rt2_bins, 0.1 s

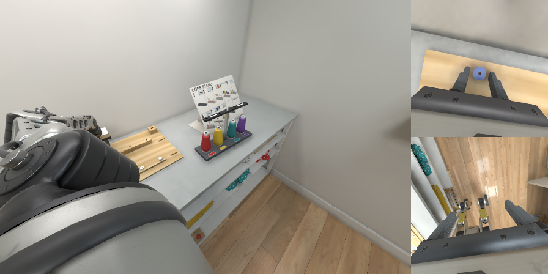R 373 -152 364, 0 0 -100, 0 -100 0, 110. L 34 845 31, 1 41 -91, 100 -2 0, 42. Base. Head 49 38. Camera 96 66 526, 51 60 -62, 76 -65 0

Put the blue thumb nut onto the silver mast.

0 128 128 128 128 128 128 0 128 128 128 128 128 128 157 128 128 128 128 128
